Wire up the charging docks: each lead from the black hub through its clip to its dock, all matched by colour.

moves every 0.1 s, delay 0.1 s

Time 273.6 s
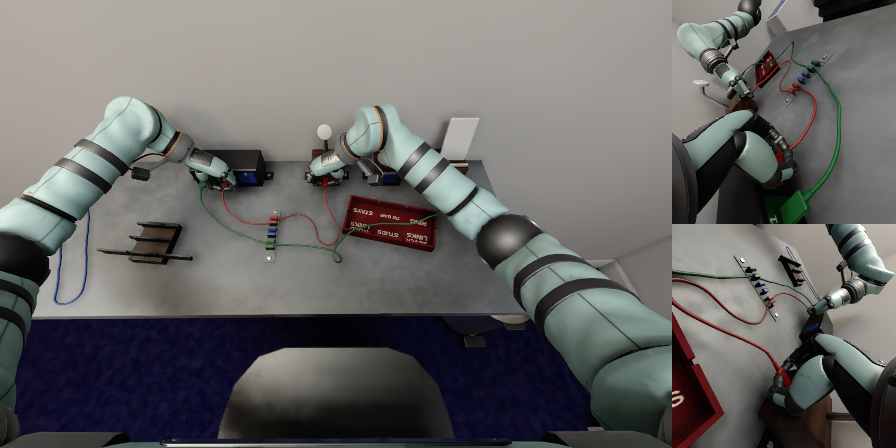C560 R495621350498598519400499496001t517529590i515546592m506538553e569589294 L436622346499600500400499505000t517468591i518456592m506463558e393578281 E500550

R501499498i500501500 Lt497509501i496489500m500500504
R501497497t500499499i500501499 L501497497t498510501i498487500m500500504
R501491492t500499499i500502499 L501489491t498509501i498492500
R503484485t500495500i500506499m500500501 L497481485500499500500t499505500
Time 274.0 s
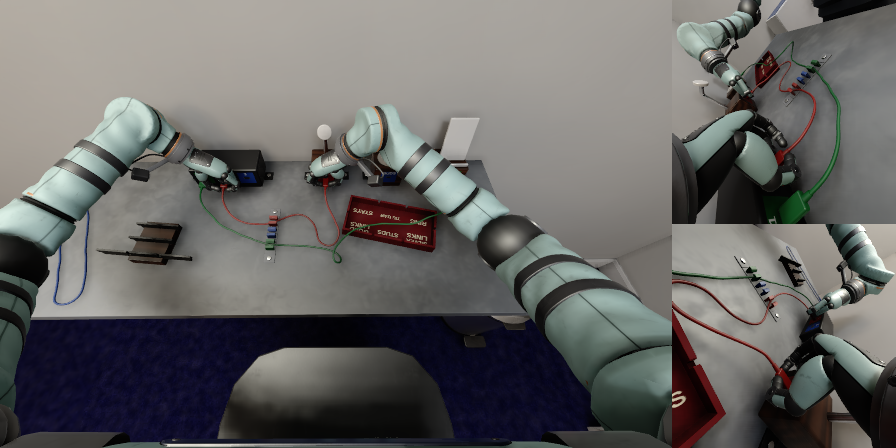C560 R495621349499598518400499497005t517526590i515549593m506538553e570589293 L436621345499600500400499505010t515477591i515445592m506463562e391577279 E500550

R515482479500501500500t498490500i499512498m500499505 L482479482500494500500t500501499
R529484475499503500500t498493501i499510499m500500505 L468481483500489500500t500499499
R538487472497505500500t497498501i499505500m499500505 L469486486500488499500
R543489471496506500500m499500505 L475490490500488499500
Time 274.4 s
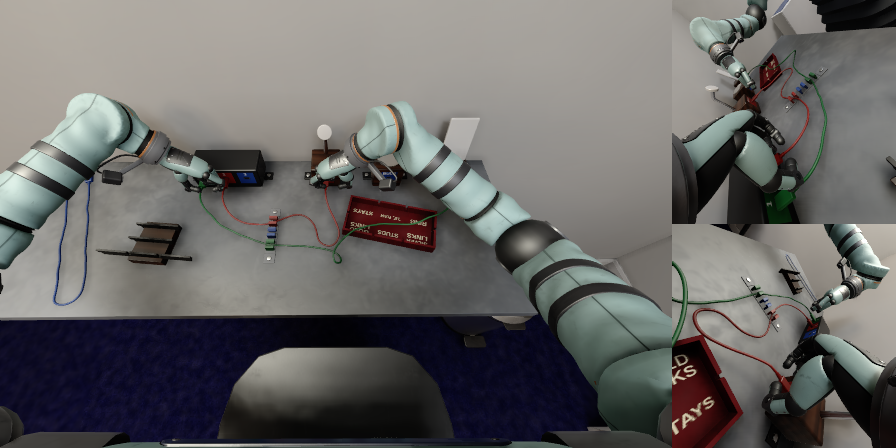C560 R503614340499598518400499500018t516518590i514560591m506537558e583591289 L427613339499600500400499493013t514479591i514443591m506463563e381572269 E500550

R545490471495508500500 L479492492500489500500
R546490471495509500500 L479492492499489500500
R546490470495509500500e536503471 L479492492499490500500
R545490470494509500500 L481493491500491500500
